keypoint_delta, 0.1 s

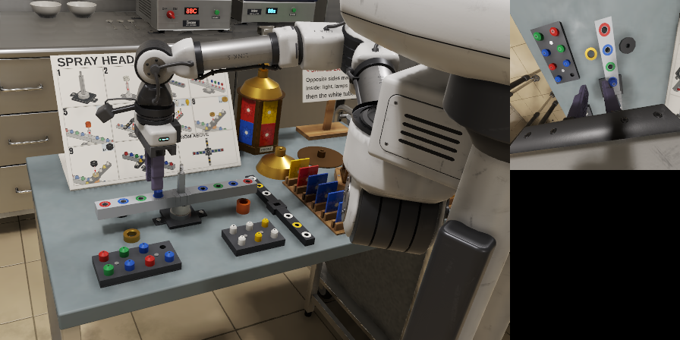R -149 465 826, -1 100 -1, -44 0 90, 26. Base. Camera 590, 4 46 89, 100 -9 0

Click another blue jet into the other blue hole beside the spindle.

R497514453503501500502501500 B500500500
